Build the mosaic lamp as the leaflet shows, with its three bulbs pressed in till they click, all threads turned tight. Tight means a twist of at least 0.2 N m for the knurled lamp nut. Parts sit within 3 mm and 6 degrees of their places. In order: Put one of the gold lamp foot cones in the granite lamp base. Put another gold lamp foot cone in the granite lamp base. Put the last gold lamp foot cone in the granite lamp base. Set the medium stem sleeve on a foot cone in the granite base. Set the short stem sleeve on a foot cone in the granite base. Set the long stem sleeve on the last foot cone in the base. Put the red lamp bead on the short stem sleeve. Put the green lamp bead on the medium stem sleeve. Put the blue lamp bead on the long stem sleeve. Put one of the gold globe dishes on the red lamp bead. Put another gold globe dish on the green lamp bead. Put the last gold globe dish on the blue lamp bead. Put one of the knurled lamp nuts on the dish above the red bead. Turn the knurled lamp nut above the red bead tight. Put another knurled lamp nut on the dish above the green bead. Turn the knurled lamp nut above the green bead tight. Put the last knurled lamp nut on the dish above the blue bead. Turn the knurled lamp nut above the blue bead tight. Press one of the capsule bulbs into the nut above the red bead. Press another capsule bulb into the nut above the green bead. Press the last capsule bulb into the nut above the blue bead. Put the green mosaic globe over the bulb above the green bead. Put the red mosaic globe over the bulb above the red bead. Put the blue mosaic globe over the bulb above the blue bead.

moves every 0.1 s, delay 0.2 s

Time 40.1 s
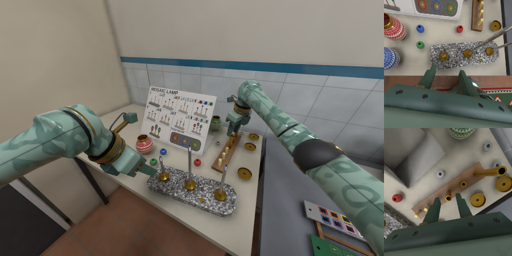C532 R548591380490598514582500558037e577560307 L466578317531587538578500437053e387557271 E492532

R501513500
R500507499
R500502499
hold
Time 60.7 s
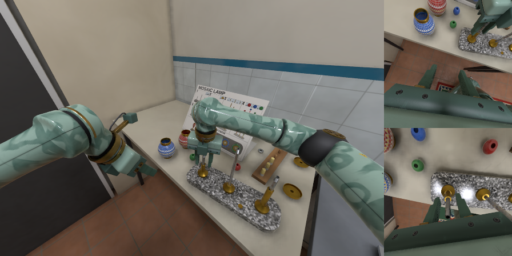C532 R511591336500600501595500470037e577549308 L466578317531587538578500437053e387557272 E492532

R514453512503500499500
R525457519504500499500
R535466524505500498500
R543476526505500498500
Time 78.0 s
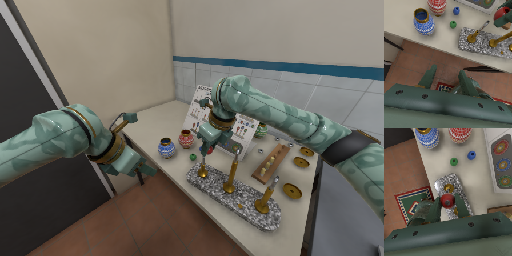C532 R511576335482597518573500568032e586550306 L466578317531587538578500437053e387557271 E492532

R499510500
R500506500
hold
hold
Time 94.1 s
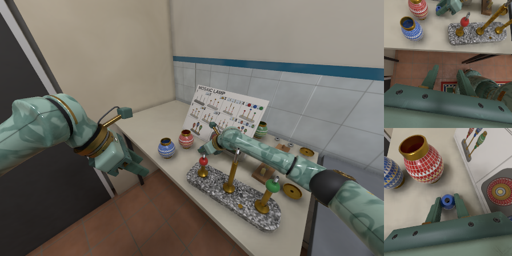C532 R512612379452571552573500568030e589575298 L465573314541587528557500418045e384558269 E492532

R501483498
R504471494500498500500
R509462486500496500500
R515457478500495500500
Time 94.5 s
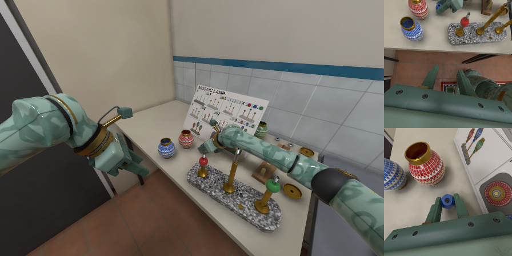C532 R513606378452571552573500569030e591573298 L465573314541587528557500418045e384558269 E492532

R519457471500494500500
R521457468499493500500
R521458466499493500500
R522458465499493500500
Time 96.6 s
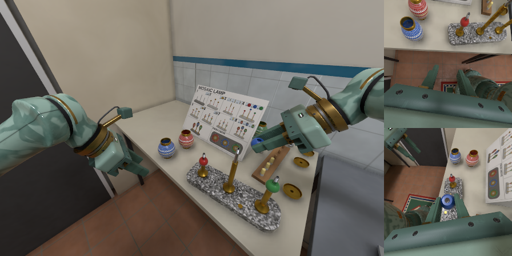C532 R540554317435571528540500592030e630546266 L464573314541587528557500418045e384558269 E492532

R479502508e488501521
R486504504
R493507501
R498510500
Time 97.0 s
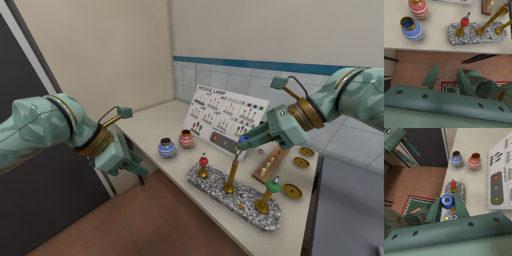C532 R532555320435571528540500592030e626547275 L465573314541587528557500418045e384557269 E492532

R500510500
hold
R500501499
hold
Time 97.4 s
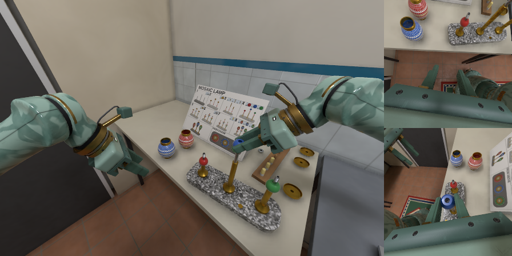C532 R531559321435571528540500592030e626548274 L465573314541587528557500418045e384557269 E492532

hold
R500509499
R500519499
R500523500
R501522500
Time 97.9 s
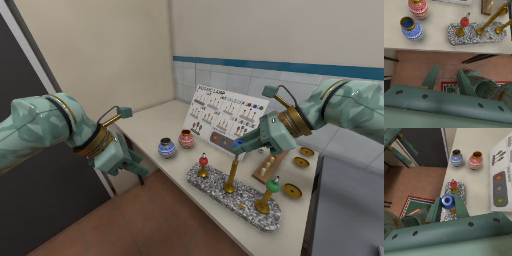C532 R531562321435571528540500592030e627549273 L465573314541587528557500418045e384557269 E492532

R501517499
R500512499
R500506499
hold
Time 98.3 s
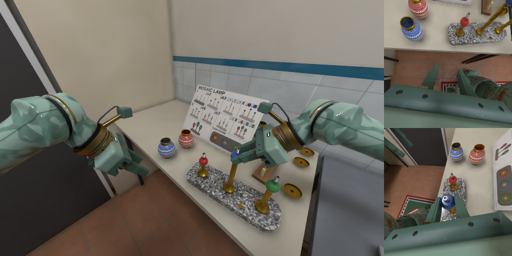C532 R531570321435571528540500592030e627552271 L465573314541587528557500418045e384557269 E492532

hold
hold
R500501500500500500515
hold
hold
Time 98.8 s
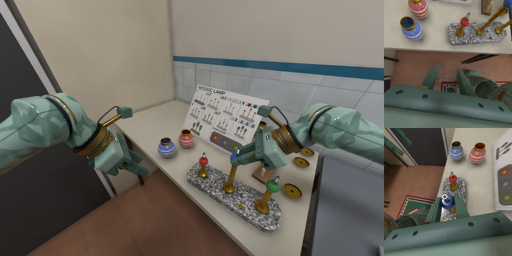C532 R531571321435570528540500592030e628552271 L465573314541587528557500418045e384557269 E492532

hold
R500499499
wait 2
R507492496
R514484493500500500535
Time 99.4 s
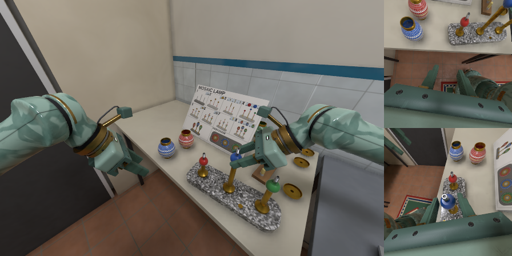C532 R531572321435571528540500592045e628552271 L465573314541587528557500418045e384557269 E492532

R519479492
R522480494499503498500
R525492501497513495500
R529505509494523491500
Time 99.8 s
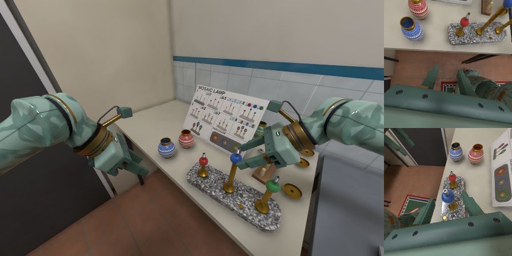C532 R537565318435571529540500591080e631548264 L465573314541587528557500418045e384557269 E492532

R537515513492529489500
R543521514491532489500
R546526512489533490500
R546528509488534491500
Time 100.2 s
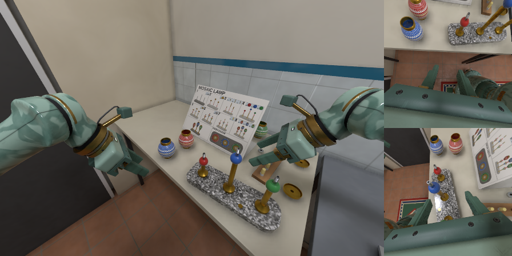C532 R551568322457581540569501572080e633546261 L465573314541587528557500418045e384557269 E492532

R545531505488536493500
R543532501489537495500
R541534497490538497500
R539535494491538498500
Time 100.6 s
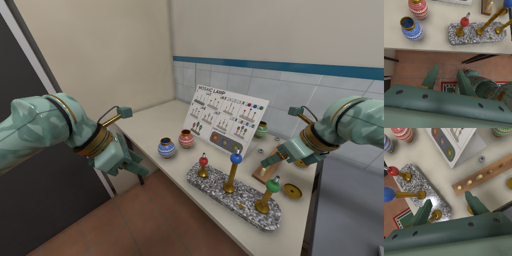C532 R570580325487591539596501530080e633546260 L465573314541587528557500418045e384557269 E492532

R536535491492537499500
R531532489494535500500
R525526489496529500500
R518519492498520500500
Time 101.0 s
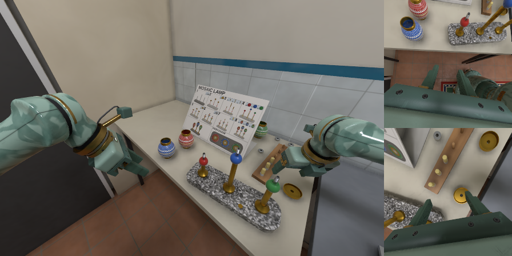C532 R586595323507596528597501475080e634547256 L465573314541587528557500418045e384557269 E492532

R510510495499511500500
hold
hold
hold
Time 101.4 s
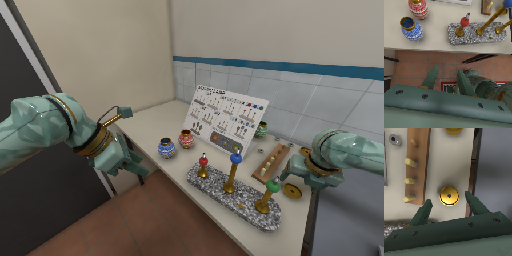C532 R592602320513596523587500451080e635547254 L465573314541587528557500418045e384557269 E492532

hold
R500508500
R500516501
R500520501
R500519500
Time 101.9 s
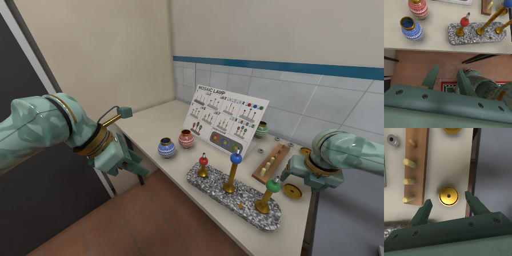C532 R592605320513597523587500451080e635548255 L465573314541587528557500418045e384557269 E492532

R500517499
R500514499
R500508499
hold
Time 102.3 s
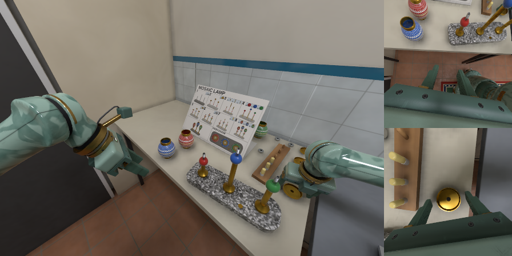C532 R592613321513597523587500451080e634550256 L465573314541587528557500418045e384557269 E492532

hold
R499499500500500500460
R499500500500500500460
R500500500500500500460
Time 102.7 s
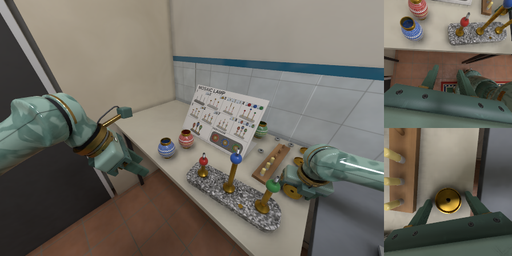C532 R592614320513596523587500451079e634550256 L465573314541587528557500418045e384557269 E492532

R500500499500500501490
R500498499500500501490
R498491500500498500490
R495481502500495499500
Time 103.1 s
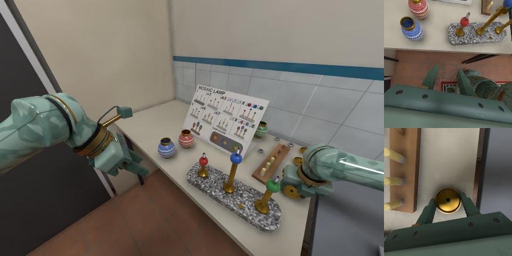C532 R592614321512597523587501451057e635550255 L465573314541587528557500418045e384557269 E492532

R484474506500490500500
R472472509500486500500e493500519
R465470513500484500500
R462468515500483500500
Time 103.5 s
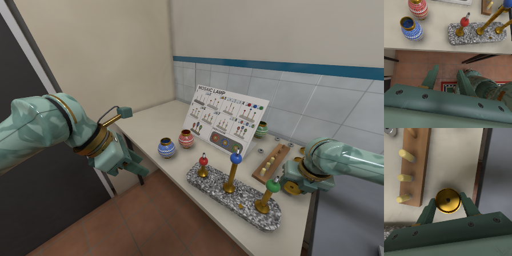C532 R587606322510597524592500461057e633550259 L465573314541587528557500418045e384557269 E492532

R461469516500484500500
R460469517500484500500
R460469518500484500500
R459470518500483500500
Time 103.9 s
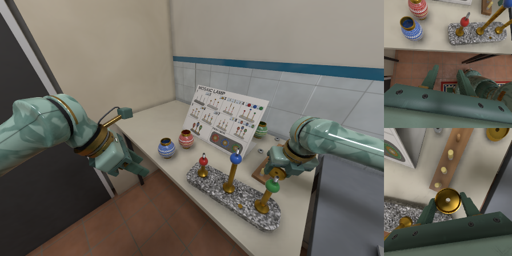C532 R571593329504597526599500484057e626551274 L465573314541587528557500418045e384558269 E492532

R458472517500482501500
R457474516501482501500
R454477512501482500500
R452481507501481500500
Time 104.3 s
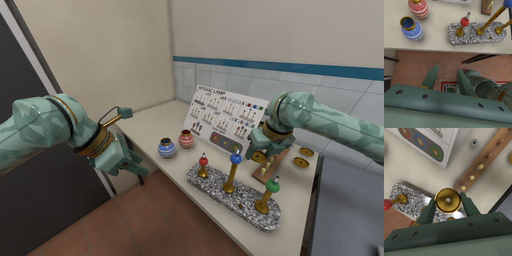C532 R554581336497597525599500510057e614548289 L465573314541587528557500418045e384558269 E492532

R450487499500482500500
R450493491500483501500
R454500482500486501500
R460504477501489501500
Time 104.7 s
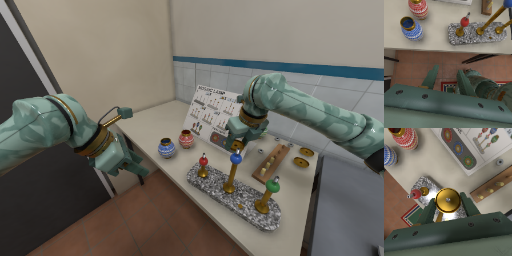C532 R533574338491597524593499536057e599546300 L465573314541587528557500418045e384558269 E492532

R469504478500492501500
R478504483500495501500
R489502490
R497500496500499500500
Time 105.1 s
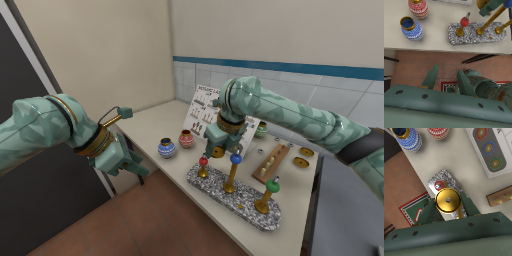C532 R517575330487597522587500550057e591546304 L465573314541587528557500418045e384558269 E492532

R500499499
hold
R500499501
R496500508
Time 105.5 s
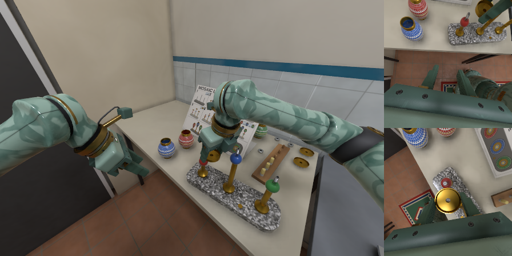C532 R515576328487597522586500551057e591547304 L465573314541587528557500418045e384558269 E492532

R491500514
R488501517
R489501516
R493504511
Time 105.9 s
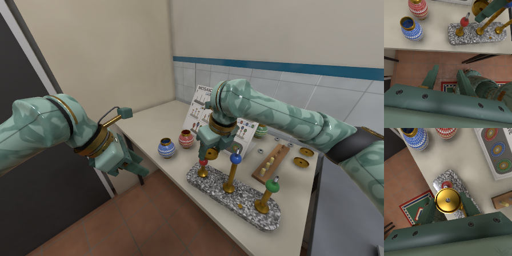C532 R513576333487597522586500551057e586547306 L464573314541587528557500418045e384558269 E492532

R497507505
R499509501
R500509499
R500505499
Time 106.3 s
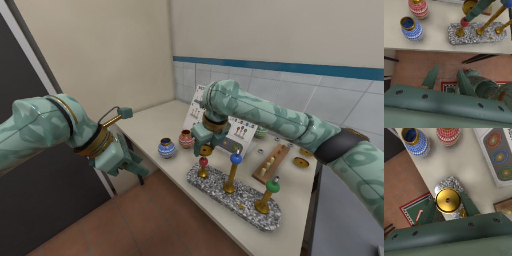C532 R510579337487597522586500551057e584550306 L465573314541587528557500418045e384558269 E492532

hold
hold
R500505500
R500511500
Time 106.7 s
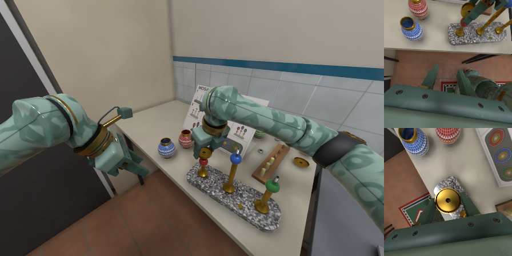C532 R510581337487597522586500551057e584551306 L465573314541587528557500418045e384558269 E492532

R500513500
R500510500
R500505500
hold
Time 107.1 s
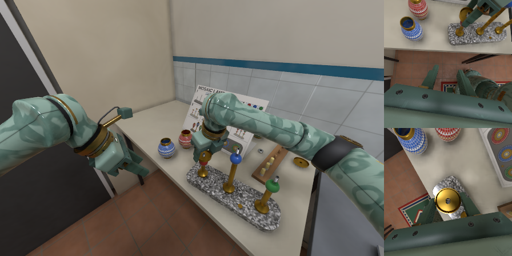C532 R510586337487597522586500551057e584555306 L465573314541587528557500418045e384558269 E492532

hold
R500502500500500500513
hold
hold
hold
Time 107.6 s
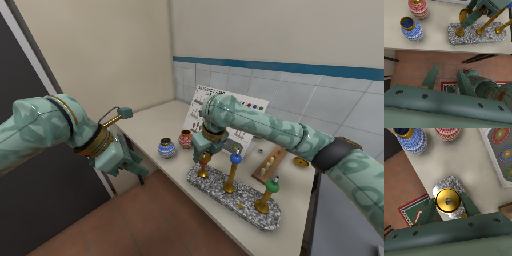C532 R510586337487596523586500551070e584555306 L465573314541587528557500418045e384558269 E492532

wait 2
E498499
R500499499 E481492
E452480
E422467
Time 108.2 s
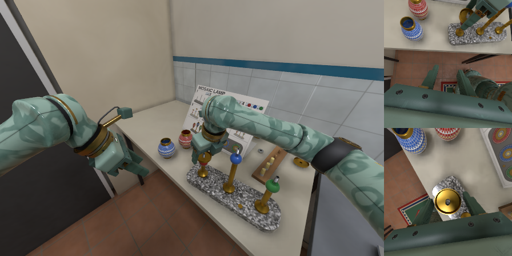C532 R510586337486596522586500552070e584555306 L464573314541587528557500418045e384558268 E492532

E406459
E410461
E435472
hold
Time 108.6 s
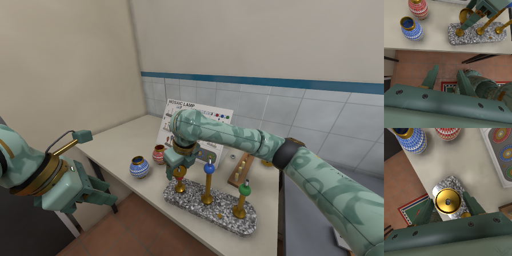C525 R476589334480596517566500575070e556558327 L440576298530587539580500439045e377561230 E474524

hold
hold
hold
hold
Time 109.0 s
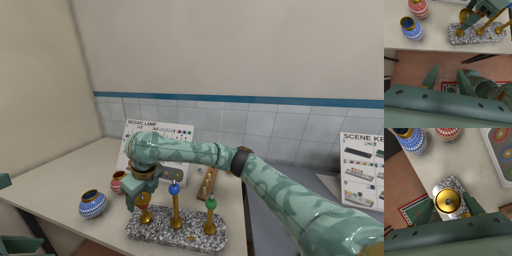C520 R458591328478596514552500585070e538560336 L428578287523587544589500454045e378562209 E464520

hold
R500487500500500500510
R502475502500502500500
R511471509500508500500
R522474519500513500500
